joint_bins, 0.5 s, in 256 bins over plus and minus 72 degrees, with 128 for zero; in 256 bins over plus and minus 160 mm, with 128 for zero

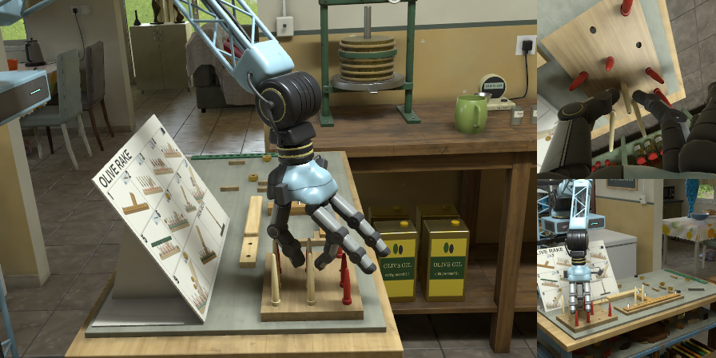R joints 12 62 -18 74 24 41 -9, 837 -329 91, 9 -5 -99, 87 -48 10, 20, tips 0 -23 176, 30 125 157, 0 20 178, -30 124 157. Torso joints 675. Base. Camera 835 -1228 565, -6 94 -34, 100 5 -5

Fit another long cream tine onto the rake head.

128 129 128 128 128 128 128 25 128 132 128 128 128 128 128 125 128 128 128 128 128 128 128 128
